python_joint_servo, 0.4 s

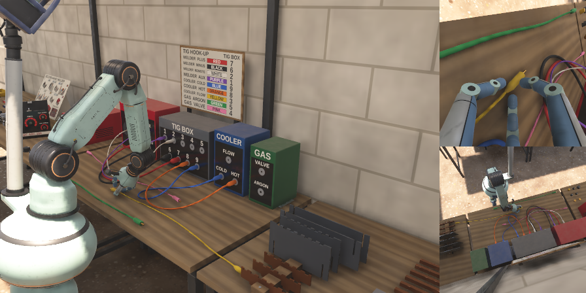R joints -5 36 130 -100 -43 70, 310 200 22, -9 67 -74, 82 47 33, 29, tips 0 -22 146, 20 11 146, -20 11 146. Torso joints 276. Base. Camera -507 -1253 782, 66 67 -33, 71 -70 1
arm.servo_j([-0.085, 0.622, 2.276, -1.738, -0.743, 1.224])
arm.gripper.move(0.029)
arm.move_thumb(0.000, -0.022, 0.146)
arm.move_index(0.020, 0.011, 0.146)
arm.move_middle(-0.020, 0.011, 0.146)
torso.move(0.276)
base.move(0.000, 0.000, 0.000)

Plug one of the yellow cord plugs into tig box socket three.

arm.servo_j([-0.084, 0.631, 2.276, -1.728, -0.741, 1.209])
arm.gripper.move(0.030)
arm.move_thumb(0.000, -0.023, 0.147)
